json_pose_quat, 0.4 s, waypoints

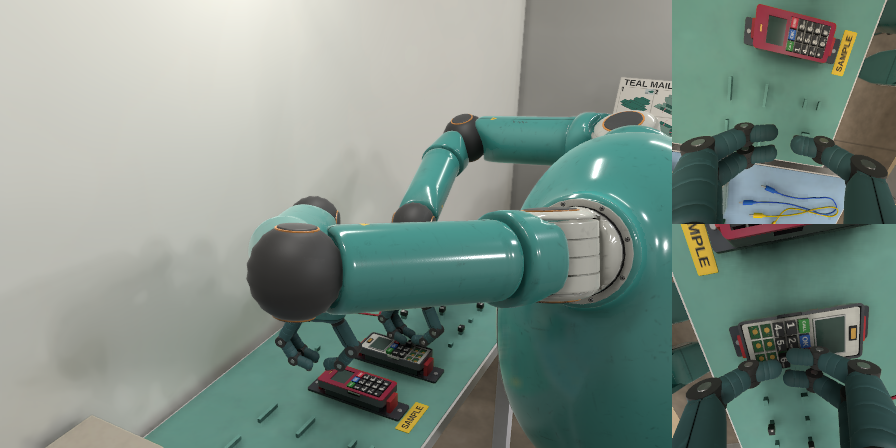R 322 -19 842, 0 1 -100, 99 -12 0, 2, tips 0 -11 129, 12 11 131, -12 6 130. L 347 249 941, -1 0 -100, -99 -14 1, 12, tips 0 15 130, 12 -14 130, -12 -14 130. Base. Camera -147 1015 1555, 48 -79 -39, -86 -51 -2
{"right": {"position": [0.322, -0.019, 0.842], "rotation": [0.005, -0.747, -0.665, -0.002], "gripper": 0.002, "thumb": [0.000, -0.011, 0.129], "index": [0.012, 0.011, 0.131], "middle": [-0.012, 0.006, 0.130]}, "left": {"position": [0.347, 0.249, 0.941], "rotation": [0.003, 0.755, -0.656, -0.003], "gripper": 0.012, "thumb": [0.000, 0.015, 0.130], "index": [0.012, -0.014, 0.130], "middle": [-0.012, -0.014, 0.130]}, "base": [0.000, 0.000, 0.000]}

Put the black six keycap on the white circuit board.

{"right": {"position": [0.322, -0.019, 0.839], "rotation": [0.002, -0.750, -0.662, -0.005], "gripper": 0.000, "thumb": [0.000, -0.008, 0.128], "index": [0.012, 0.007, 0.130], "middle": [-0.012, 0.006, 0.129]}, "left": {"gripper": 0.011, "thumb": [0.000, 0.016, 0.130]}}
